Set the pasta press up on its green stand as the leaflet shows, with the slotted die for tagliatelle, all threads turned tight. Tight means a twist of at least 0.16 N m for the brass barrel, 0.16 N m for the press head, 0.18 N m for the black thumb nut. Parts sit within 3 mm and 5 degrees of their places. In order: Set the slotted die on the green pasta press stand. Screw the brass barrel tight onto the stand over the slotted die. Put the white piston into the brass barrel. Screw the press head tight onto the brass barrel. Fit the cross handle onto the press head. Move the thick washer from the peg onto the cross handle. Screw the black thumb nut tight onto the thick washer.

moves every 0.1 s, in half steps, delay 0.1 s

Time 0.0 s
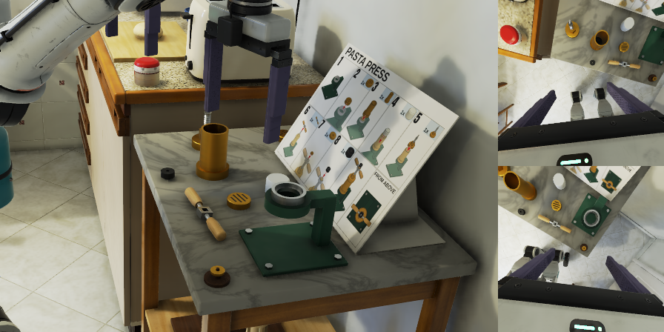C527 R507598480500600500567500425128e478527411 L452594558500600500567500425128e382533585

hold
R500496500 L500496500
R500484500e500484500 L500484500e500484500
R500466500e500466500 L500468500e500466500
R500454500e500456500 L500454500e500458500
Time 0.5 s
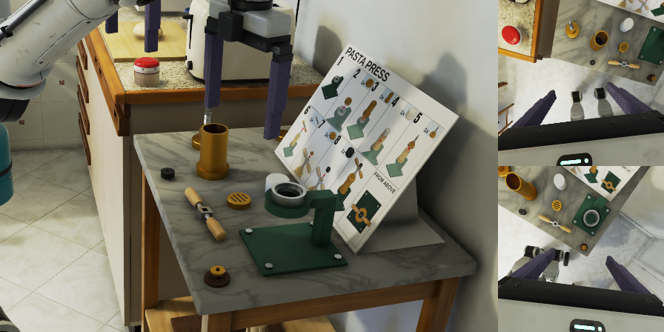C527 R507594480500600500567500425128e478523411 L452590558500600500567500425128e382529584

R500448500e498456501 L500448500e501456498
R500454500e498458501 L500454500e501458498
R500462500e500462500 L500462500e500460500
R500464500e502462501 L500462500e500460500
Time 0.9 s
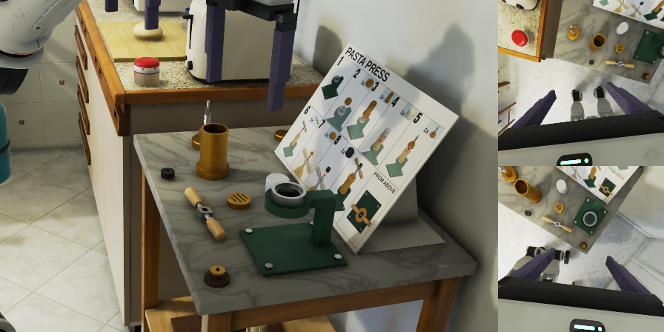C527 R507584480500600500567500425128e477513411 L452580558500600500567500425128e382519584

R500460500e500460500 L500460500e500460500
R500460500e500460500 L500460500e500460500
R500462500e500460500 L500464500e500462500
R500472500e502464499 L500472500e501464502
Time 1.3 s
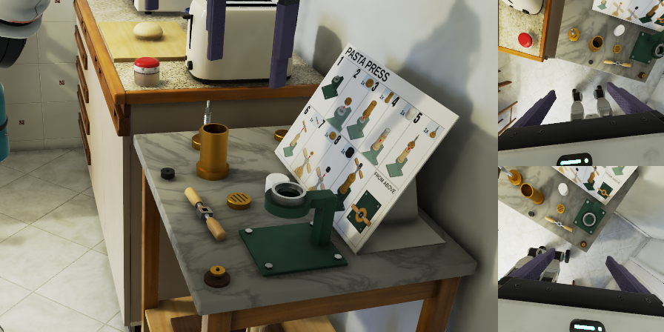C527 R507574480500600500567500425128e477504411 L452570558500600500567500425128e382510584

Re502478499 L500486500e501478502
R500498500
hold
hold
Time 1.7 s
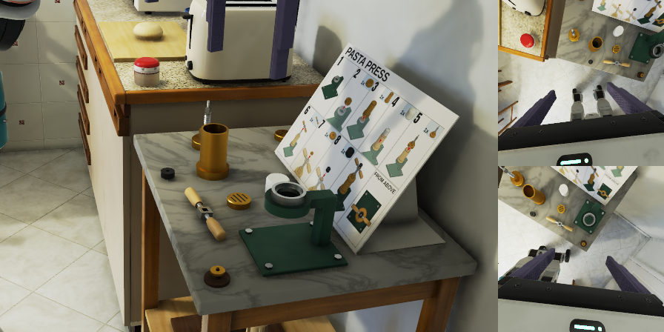C527 R507573480500600500567500425128e478502411 L452569558500600500567500425128e382508585

hold
hold
B501500495
B503500485
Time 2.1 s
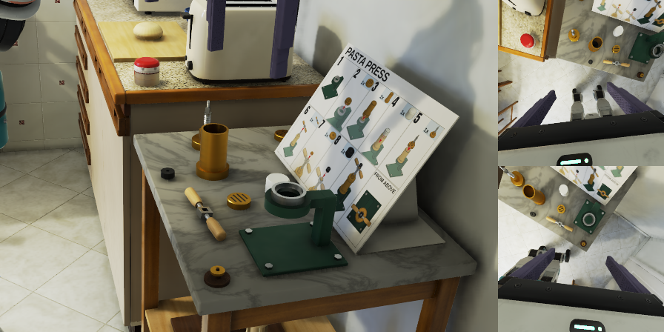C527 R507573479500600500566500425128e477502410 L453569558500600500566500425128e383508585

B505500473
L502500499 B506500462
R501502498 B508500452
L501500498 B510499443
